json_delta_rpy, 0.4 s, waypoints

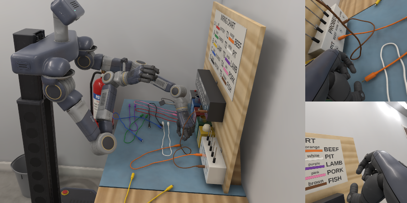R 485 -102 382, 99 0 -15, 11 -67 73, 12, tips 18 28 107, 18 66 108, 6 43 75, -10 40 66, -22 39 60. L 623 -51 42, 0 -1 -100, -42 91 0, 10, tips 17 -29 106, 18 -64 108, 7 -43 74, -10 -40 66, -22 -40 59. Base. Camera 469 -1267 786, 0 91 -41, 100 3 7

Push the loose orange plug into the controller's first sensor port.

{"right": {"position": {"x": 0.1, "y": -0.2, "z": 0.0}, "thumb": {"thumb_x": 0.0, "thumb_y": -0.2, "thumb_z": 0.0}, "index": {"index_x": 0.0, "index_y": 0.0, "index_z": -0.1}, "middle": {"middle_x": -0.1, "middle_y": -0.3, "middle_z": 0.6}, "ring": {"ring_x": -0.1, "ring_y": 0.3, "ring_z": -0.5}, "little": {"little_x": 0.2, "little_y": 0.0, "little_z": 0.1}}, "left": {"position": {"x": -9.1, "y": -5.5, "z": -38.8}, "rotation": {"roll": 0.1, "pitch": 0.0, "yaw": 0.8}, "index": {"index_x": 0.0, "index_y": 0.4, "index_z": -0.1}, "middle": {"middle_x": 0.0, "middle_y": -0.1, "middle_z": 0.2}, "ring": {"ring_x": -0.1, "ring_y": -0.6, "ring_z": -0.9}, "little": {"little_x": 0.3, "little_y": 0.1, "little_z": -0.6}}, "base": {"forward": 0.1, "left": 0.0, "turn_left": 0.0}}
